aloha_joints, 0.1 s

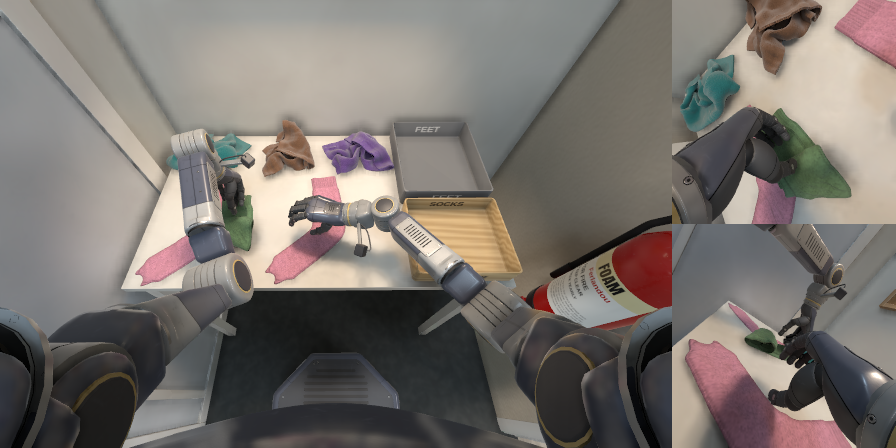R joints 22 32 -64 60 107 -45 -91, 494 89 865, 12 56 -82, 17 80 57, 50, tips 15 14 125, 21 79 126, 4 79 125, -13 80 122, -27 82 110. L joints 0 41 21 59 -10 -86 -18, 562 286 868, -42 1 -91, -91 0 42, 30, tips 15 -24 124, 21 -69 125, 4 -69 125, -13 -70 122, -27 -72 109. Torso joints 662. Base. Head 0 58. Camera 103 0 1508, 53 0 -85, 0 -100 0
[0.008, 0.720, 0.358, 1.026, -0.171, -1.501, -0.320, 0.31, 0.015, -0.024, 0.124, 0.021, -0.069, 0.125, 0.004, -0.069, 0.125, -0.013, -0.070, 0.122, -0.027, -0.072, 0.109, 0.376, 0.558, -1.115, 1.040, 1.862, -0.792, -1.584, 0.53, 0.015, 0.014, 0.125, 0.021, 0.079, 0.126, 0.004, 0.079, 0.125, -0.013, 0.080, 0.122, -0.027, 0.082, 0.110, 0.662, 0.000, 0.000, 0.000, -0.001, 1.012]

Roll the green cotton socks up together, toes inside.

[-0.017, 0.641, 0.375, 1.187, -0.120, -1.475, -0.338, 0.32, 0.015, -0.024, 0.124, 0.021, -0.070, 0.125, 0.004, -0.069, 0.125, -0.013, -0.070, 0.122, -0.027, -0.072, 0.109, 0.375, 0.559, -1.114, 1.039, 1.863, -0.792, -1.584, 0.52, 0.015, 0.014, 0.125, 0.021, 0.079, 0.126, 0.004, 0.080, 0.125, -0.013, 0.080, 0.122, -0.027, 0.082, 0.110, 0.662, 0.000, 0.000, 0.000, -0.001, 1.012]
